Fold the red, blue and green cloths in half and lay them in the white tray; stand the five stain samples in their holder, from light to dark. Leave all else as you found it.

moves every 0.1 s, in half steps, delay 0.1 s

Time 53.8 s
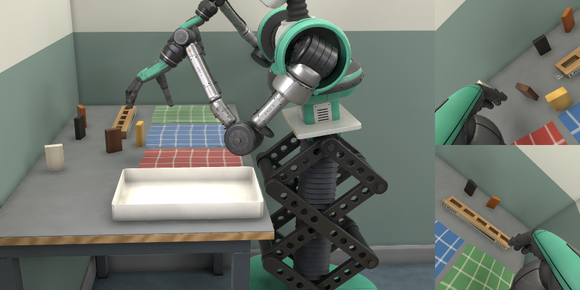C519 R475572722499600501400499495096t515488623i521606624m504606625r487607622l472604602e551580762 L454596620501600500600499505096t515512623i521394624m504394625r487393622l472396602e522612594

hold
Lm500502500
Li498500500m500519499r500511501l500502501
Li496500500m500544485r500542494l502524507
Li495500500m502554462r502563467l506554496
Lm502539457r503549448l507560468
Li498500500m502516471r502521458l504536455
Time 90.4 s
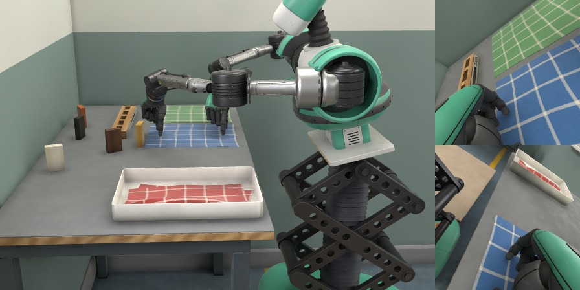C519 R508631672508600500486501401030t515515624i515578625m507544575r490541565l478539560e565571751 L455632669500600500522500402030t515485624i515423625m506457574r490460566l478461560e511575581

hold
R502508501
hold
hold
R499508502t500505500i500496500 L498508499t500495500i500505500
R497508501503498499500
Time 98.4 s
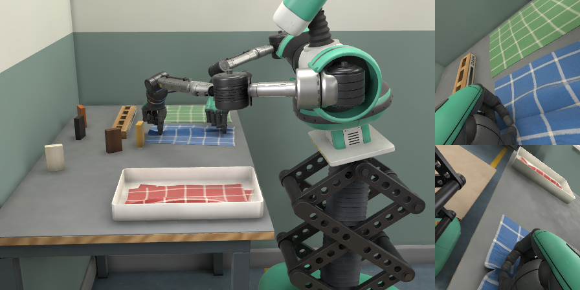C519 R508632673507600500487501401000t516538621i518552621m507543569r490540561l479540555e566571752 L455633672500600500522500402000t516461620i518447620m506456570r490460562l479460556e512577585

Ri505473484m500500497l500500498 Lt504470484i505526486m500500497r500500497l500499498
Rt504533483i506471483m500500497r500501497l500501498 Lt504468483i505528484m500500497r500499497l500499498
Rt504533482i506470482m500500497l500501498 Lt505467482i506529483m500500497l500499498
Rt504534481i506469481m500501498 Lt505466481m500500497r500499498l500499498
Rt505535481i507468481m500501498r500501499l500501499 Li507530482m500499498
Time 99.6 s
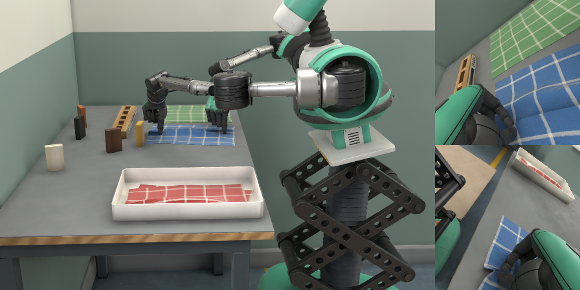C519 R508631673507600501487501401000t516538623i517552623m507545563r490543556l478542551e566571752 L455632672500600500522500402000t516461622i517447623m506455563r490457556l478458551e512576585

R497462501t502519493i503485494 L498464499t501484494i502513495
R500462500t501516494i502488495 L501460498t501486495i501511496e496474498
R503474499t501514495i501490496 L503474499t500488496i500509497
Rt500512496i500491497 L500490500t501489497i501507498
Rt501511497i501493498 Lt501490497i501506498
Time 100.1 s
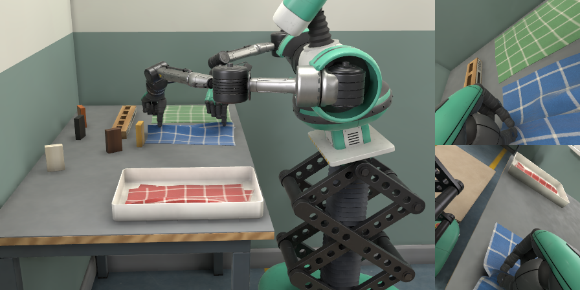C519 R508624673507600500487501401000t515537624i517551624m507546562r490543556l478542551e567570752 L455626672500600500522500402000t515461624i517447624m506455562r490457556l478458551e511572584

Rt501510497m500499501 Lt501491497
Li501506498
Ri501494498 Li501505498
Lt501492498
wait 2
Lt500493498
Rt501509497i501495498
R500500500t500503499i500501500m500500502r499499502l500499501
R500502500t500490500i499514501m499499507r500498506l501499502
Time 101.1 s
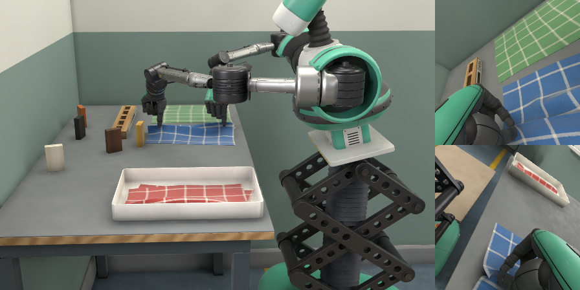C519 R508625673507600500487501401000t515537624i517552624m507545563r490543556l478542551e567570752 L455626672500600500522500402000t515460624i517446624m506455562r490457556l478458551e511572584

Rt500480500i498524501m499499506r500498505l501498507
Rt500480501i498522501m500499508r500498507l500498504
Rt500487500i499513500r500499505l500499502 Li501505499
Rt500495500r500500504l500500502
hold
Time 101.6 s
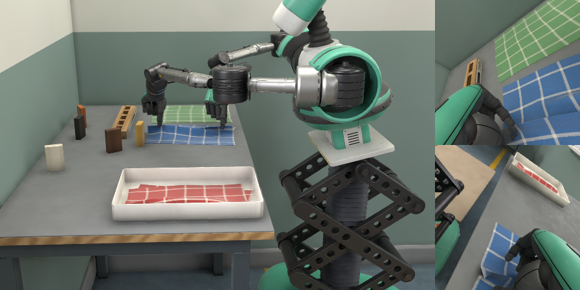C519 R508625673507600500487501401029t515516624i515577626m507543574r490540565l478539557e567570752 L455626672500600500522500402000t515460624i517446625m506455562r490457556l478458551e511572584

Li501506498
Rl500500501 Lt501493498i500507498
hold
Rl501500501
hold
Lt501492497
Li501507497
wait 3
R503510490 L500508500
R503522481 L500520500
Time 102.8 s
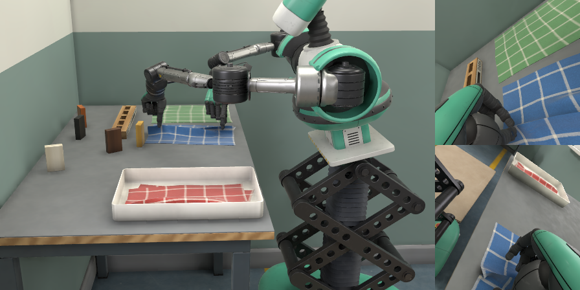C519 R508625673507600500487501401029t515516625i515578626m507543574r490540566l479540559e566570752 L455626672500600500522500402000t515460624i516446625m506455563r490457556l478458551e511573584

R503530481 L500528500
R501530489 L501530498
R502524496 L501522498
R500518500 L500512500
R500508500
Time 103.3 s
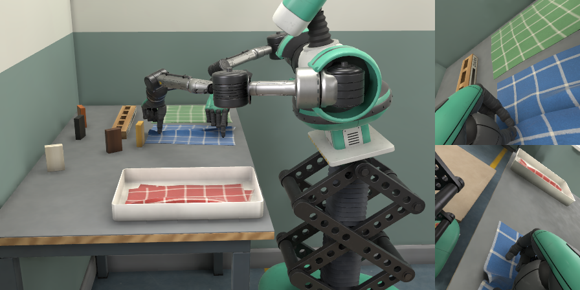C519 R508631670507600500487501401029t515516625i515577625m507543574r490540566l479540559e564572751 L455632672500600500522500402000t514460624i516446625m506455563r490457556l478458551e512576584

hold
hold
R499508502t500503500i500497500
Rt500506500i500495500
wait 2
Rt500510499i501491499r500500499
Rt502527494i503475494m500500498r500500497l500500498
Rt504542485i506460485m500500497
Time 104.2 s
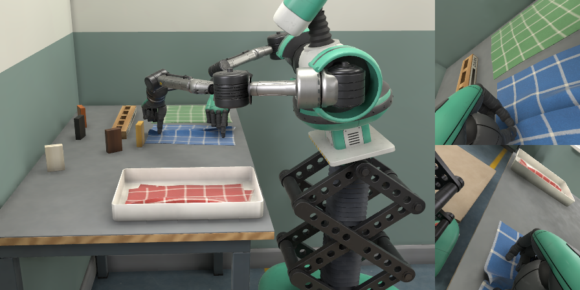C519 R508632670507600500487501401027t515517625i515575625m507543574r490540566l479540559e564572751 L455632672500600500522500403000t514460624i516446625m506455563r490457556l478458551e512576585

R498508499t505546481i506463482m500500497r500500497l500500497
Rt503529486i504479489m500500497r500500497
Rm500500497r500500497l501501498
Rt503529485i504477488m500500497r500500497l501501498
Rt504532483i505475486m500500497r500500497l500501498
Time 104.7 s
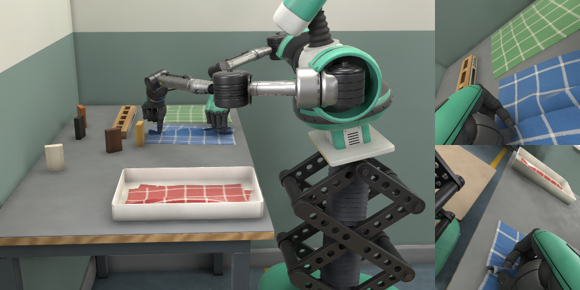C519 R508632670507600501487501401000t516538621i518552620m507543569r490540561l479540555e564572751 L455632672500600500522500402000t514460624i516446625m506455563r490457556l478458551e512576585

Ri505474485m500500497l500500498
Rt504533482i505473484m500500497r500501497l500500498 L501504498
Rt505534482i506472484m500500497l500501498
Rm500501498
Rt504535481i506471483r499501499l500501499
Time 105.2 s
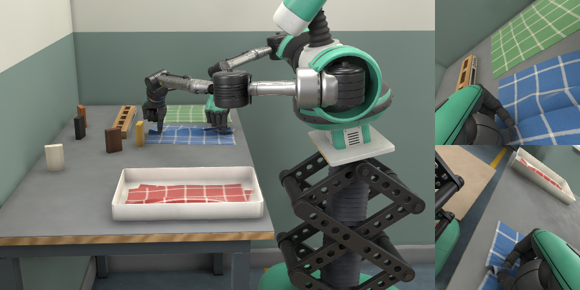C519 R508632670507600500487501401000t516537622i517552622m507544564r490541557l478542552e564572751 L455632672500600500522500402000t514460624i516446625m506455563r490457556l478458551e512576584

Rt505536480i507470482m500501499
Rt505537480r500501499
Ri507470481r500502499
R502502501t504536482i506472483 L498502499
R502490501t503529487i504478488 L498490499
R500474500t502522492i503484493 L498478499
R500462500t501518494i502487495 L500468500
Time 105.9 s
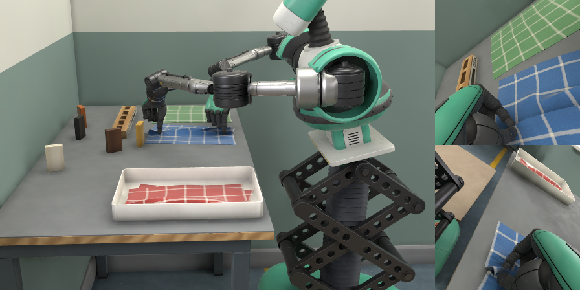C519 R508631670507600500487501401000t516538623i517552623m507545563r490543556l478542551e564572751 L455631672500600500522500402000t514460624i516446625m506455563r490457556l478458551e512575584

R500462500t501515495i501489496 L503468499
R500476500t501513495i501491497 L503480499
Rt501512496i501492498 L500492500
R500498500t501511496i501494498
Rt501510497i501494498
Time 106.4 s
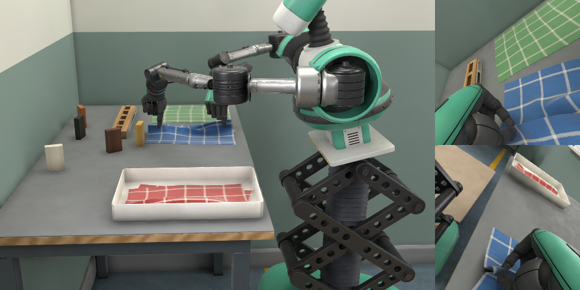C519 R508625670507600500487501401000t515537624i517553624m507545563r490543556l478542551e565571751 L455626672500600500522500402000t514460624i516446625m506455563r490457556l478458551e511573584

hold
Rt501509497i501495498
R500490500 L501490498
R501470498501502498500t501508498 L504470497499502502500
R504442497500504496500 L505440496e499464488
R505416494498506495500 L510412494500502504500e498448483
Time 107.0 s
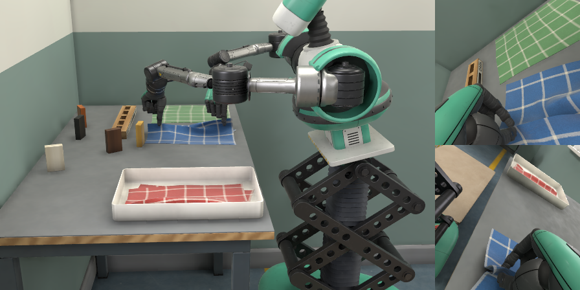C519 R508621670508600500486502401000t515538624i517553624m507545563r490543556l478542551e565570751 L455622671499600499521500402000t514460624i516446625m506455563r490457556l478458551e511570583

R508396493498506495500 L511392492500504504500e502440483
R508388493499506493500 L513384493499504506500
R506386492497506492500 L511380492499504506500
R506386489497506492500 L512380490499504506500
R505396473498504490500 L510392472
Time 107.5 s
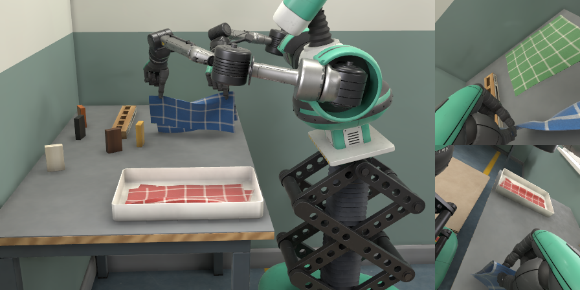C519 R510594668513599498481500402000t515538624i517554624m507545563r490543556l478542551e560569751 L457594669494600499519500402000t514460624i516446625m506455563r490457556l478458551e512555579

R502418445498502490500e415498474 L506416440e503462452
R499450416498498490500 L500448410501498498500e499474423
R495478396499496493500 L495478389500498496500e501490406
R495494387499496493500 L493496379501496494500e505502399
R495500387498496495500 L496500378502496492500
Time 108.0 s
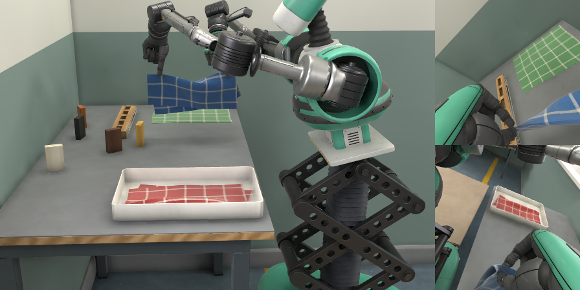C519 R510579647521598497482501402000t515538624i517554624m507545563r490543556l478542551e536568740 L457579647494600499519500402000t514460624i516446625m506455563r490457555l478458551e513550560

R495500387498496495500 L496500378502496492500
R495502387497496494500 L496500381499496493500
R494502386 L495500380499496493500e524512423
R496502385497498496500 L496500381500496496500e527510426
R497502384 L497500379e534512425
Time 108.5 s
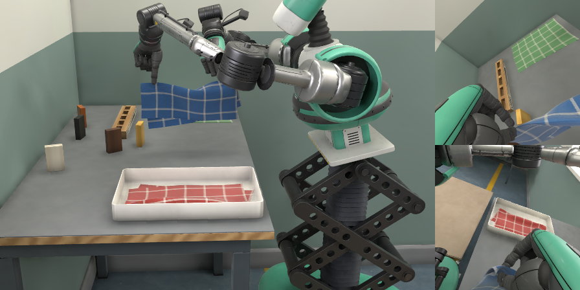C519 R509579621526596496485500401000t515538624i517554624m507545563r490543556l478542551e515567719 L456579619499600500523500403000t514460624i516446625m506455563r490457555l478458551e519554538

R498500382496500503500 L499500380e535512433
R498500382495502504500e462480408 L499500380499500502500e535512437
R498500382494502503500e470478406 L499498380e537512442
R496502381494502503500e476480402 L499498380498500504500e536510449
R496502381495502504500e483484399 L499500380e535510455
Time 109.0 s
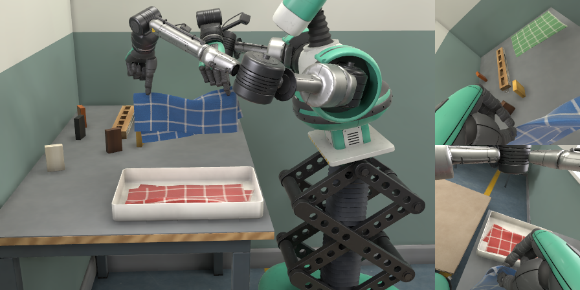C519 R509578591526596495485498401000t515538624i517554624m507545563r490543556l478542551e505562694 L456579589497600500524501403000t514460624i516446625m506455563r490457555l478458551e528557522

R497508384495502504500e490488402 L500506383498500504500e535512459
R498516391493502505500 L499516389e532514465
R498540413491504504500 L500538414499500502500e526520471
R498566452488504505500 L499566450502500501500e519530476
R499584481487506504500 L499584479e517534480
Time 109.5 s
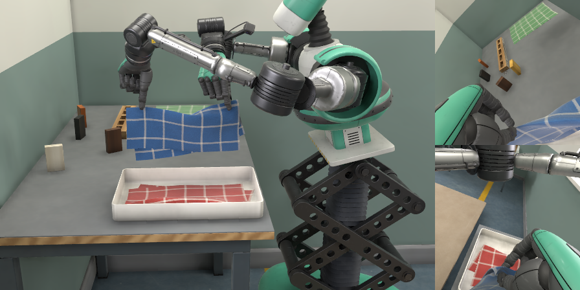C519 R509584564523597490483494402000t515538624i517554624m507545563r490543556l478542551e504562675 L455584562495600500524501403000t514460624i516446625m506455563r490457555l478458551e536562513

R497592496486506502500 L500594491502500501500e516536481
R498586490486506502500 L501586485504500502500
R503580472485508503500 L503578468
R506570454485508503500 L503566450504500500500
R505560442483508502500 L504558437504500500500
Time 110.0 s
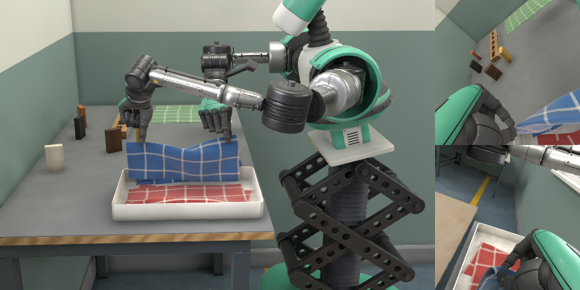C519 R508606559520595477478482404000t515538624i517554624m507545563r490543556l478542551e503574676 L455606557494600502524504403000t514460624i516446625m506455563r490457555l478458551e541570509

R504554437482508504500 L504554432505500503500
R505552435482508504500e508532459 L505552430505502503500
R506552436484508505500 L505550430
R506550433484508505500 L505550430504500500500
R505546439485508503500 L503546438e505510498
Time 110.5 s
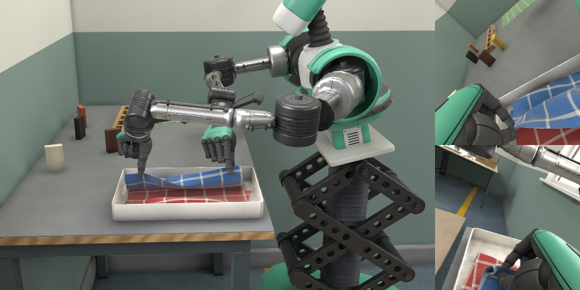C519 R509620542515592463473468409000t515538624i517554624m507545563r490543556l478542551e506584665 L456619539493600507523508403000t514460624i516446625m506455563r490457555l478458551e545576506

R503536452486508502500 L502538449504500502500
R500524469490506502500 L501522467
L503510486
hold
hold
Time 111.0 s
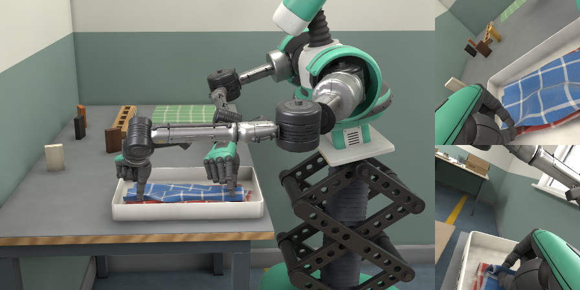C519 R510626533512589455469461413000t515538624i517554624m507545563r490543556l478542551e508591660 L457626530492599509523511403000t514460624i516446625m506455563r490457555l478458551e545577506

hold
hold
R501502498t500504498i500497499m500500501r500499501 L500502500t502495499i501505499m500500501r500500501
R500504496t500493500i499508501m499499505r500498503l500500502 L501504498t501507501i500493501m500500504r500500503l500500502
R502504492t500482501i499520502m499499510r500499505l501497505 L500504496t501520501i499481501m500501508r500502508l501503505
R500504491t500478501i499523501m500500506r500499506l501497507 L501502494t500523500i498477500m500501509r500502505l501503507
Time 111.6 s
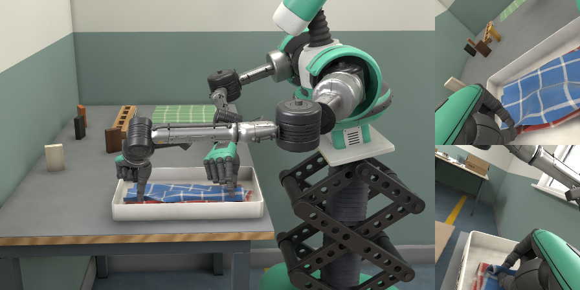C519 R510627533512589455469461413001t515535624i516558625m506544566r490542558l478542552e509591659 L457627530492599509523511403000t515463624i517443625m506455565r490457558l478458552e545577506

R501502489m500500502r500499504 L501502494t500517500r500501503
R502500488m500500502r500500502l500500504 L501500494m500501503r500500502l500500504
R501500485t500495500m500500504r500500502l500500502 L500498491m500500502l500500502
R502498483t500496500r500500502 L501496489r500500502
R501494485r500500502 L501492489r500500502
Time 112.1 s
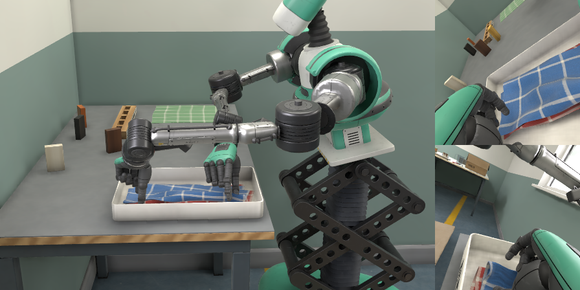C519 R510627529513589455469461413029t515517624i515578625m506544574r490541564l479539560e510591656 L457627528492599509523511403030t515484625i515423625m506457574r490459564l478461560e545577507

R500488487t500497500 L499486493
R500474491r500499501 L500472496r500501501
R500460496t500501500r500499501 L501460498
R501450503e491472504 L501452503
R497452510t500502500e488470510 L501452507
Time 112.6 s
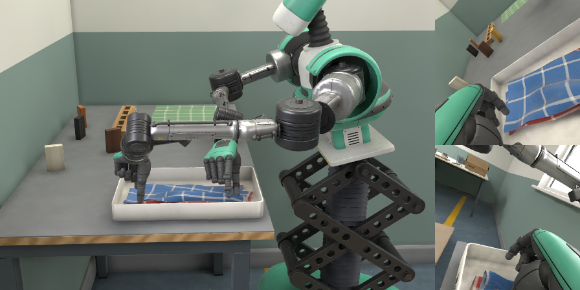C519 R510621527512589455469461413032t515514624i515578625m506544574r490540566l479539560e509587654 L457621526492599509523511403030t515484625i515422625m506457574r490460566l478461560e545575506

R493458519502504501500 L497458510500498500500
R487466525504510502500 L494466511501496498500
R484474530509518500500 L492474512501490498500
R480480535513528500500 L488480514503486499500
R473482543515534501500e491474518 L487484516503484499500
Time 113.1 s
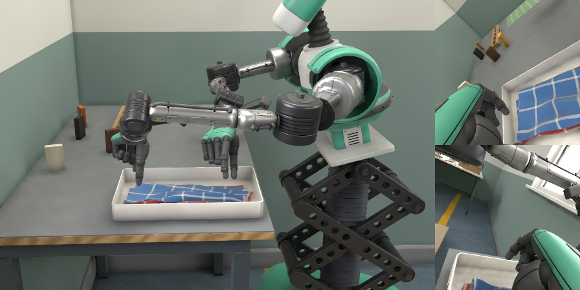C519 R507612533508590458461464415030t515515624i515578625m506544574r490540566l479539560e507582658 L456612529493599509527511404030t515484625i515422625m506457574r490460566l478461560e545573506

R471484548515536501500e490452520 L484484519503482499500
R467484550515536501500e491448518 L484484519503482499500
R468482549515536501500e494458512 L483482520503482499500
R467484550518536500500 L485484519503482499500
R468484549518534500500 L484484519503482499500e501488498
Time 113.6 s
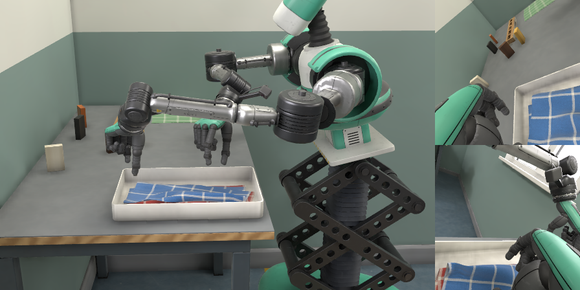C519 R499608545496595469436474428030t515515624i515578625m506544574r490540566l479539560e505573663 L451608534492599510542512410030t515484625i515422625m506457574r490460566l478461560e544572506

R468484549517534502500 L484486519503484499500
R468486549517536502500 L484486519503484499500
R467486550517536502500 L485488519503482499500
R468490549516536499500 L484490519503482499500
R465492550514536498500e503476499 L484494519501482498500
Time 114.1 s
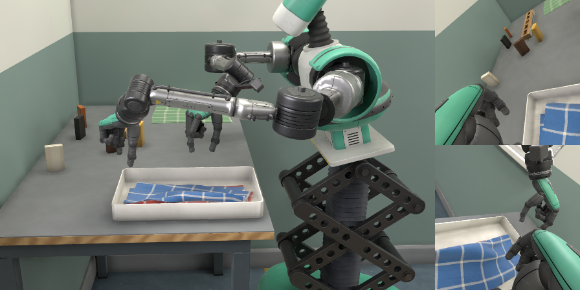C519 R490605559489598486417483448030t515515624i515578625m506544574r490540566l479539560e505567663 L447605539492599511555514418030t515484625i515422625m506457574r490460566l478461560e544570506

R464496551513536498500e502478501 L483496520498482499500
R462498555508536497500 L482496522497480496500
R462502559504538493500 L481500524496480495500
R460502560502538492500 L479502523496480495500
R460504560501538494500 L481506524496480495500
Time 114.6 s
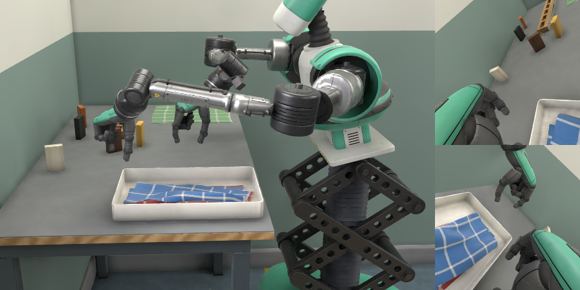C519 R481604573490599496403490476030t515515624i515578625m506544574r490540566l479539560e504565667 L442605544493599508569510428030t515484625i515422625m506457574r490460566l478461560e542568508

R461506558501538494500 L481506524496480495500
R461508558501538494500e497500519 L482508522497480494500
R460510560502538492500e498500517 L480510521497478494500
R460510560502538492500e498502517 L479512523496478495500
R460510560501538494500e498506517 L481508524496480495500
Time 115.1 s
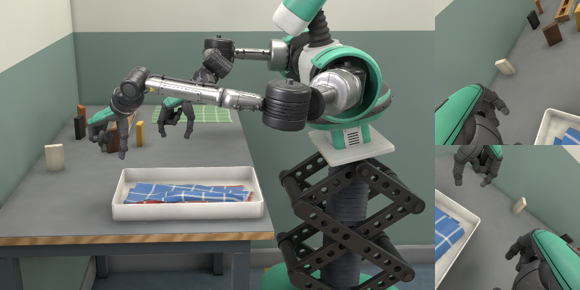C519 R471607588496600499401496509030t515515624i515578625m506544574r490540566l479539560e503565672 L437607549498600504581504442030t515484625i515422625m506457574r490460566l478461560e537566511

R461510558501538494500e499506515 L482510522496480495500
R466508552501532494500 L484508519496482495500
R475506539500526496500 L485506515497486496500
R486504522501514498500 L493504510
L499500502498498499500
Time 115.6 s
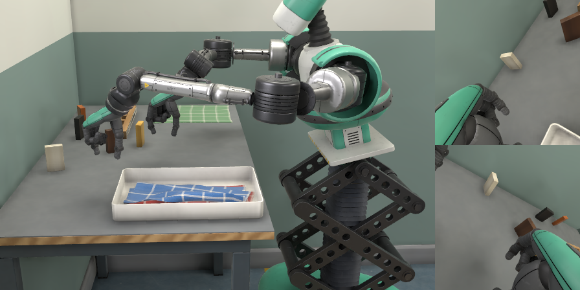C519 R463609601501600499407501537030t515515624i515578625m506544574r490540566l479539560e503567675 L433609554501600501589499455030t515484625i515422625m506457574r490460566l478461560e533565515

hold
hold
L500500500
hold
B500500498
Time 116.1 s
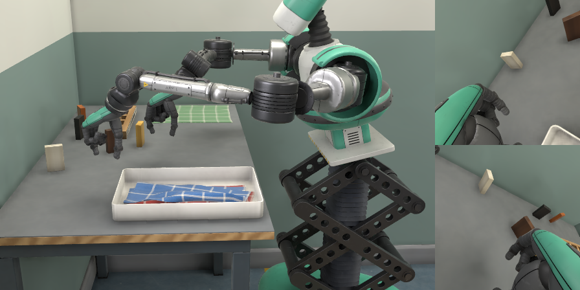C519 R462609601501600500407501537030t515515624i515578625m506544574r490540566l479539560e503567675 L433610554502600500589499455030t515484625i515422625m506457574r490460566l478461560e533565515

B500500491
B499499481
B498498470
B497497460
B497497451
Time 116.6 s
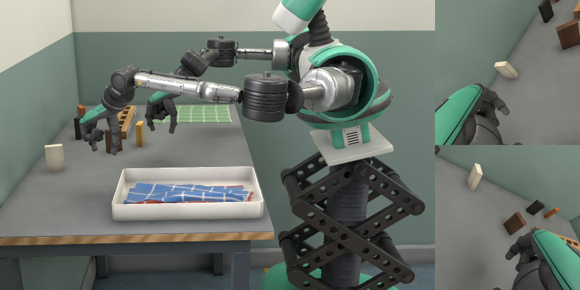C519 R462609613501600500410501544030t515515624i515578625m506544574r490540566l479539560e508567683 L429610568502600500585499448030t515484625i515422625m506457574r490460566l478461560e525565522

B496496442
B496496435
B495495428
B495495423
B495495418
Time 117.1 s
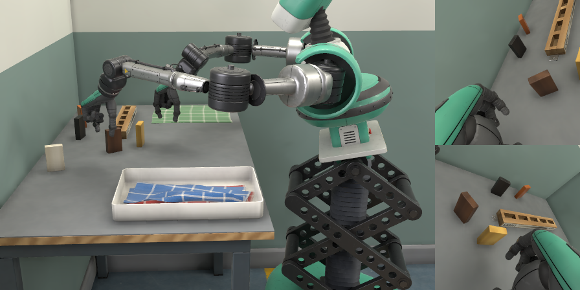C519 R466609652501600500425501566030t515515624i515578625m506544574r490540566l479539560e526567705 L422610617502600499569499427030t515484625i515422625m506457574r490460566l478461560e505565544

B495495416
B494495414
B494494414
B494494415
B495495418
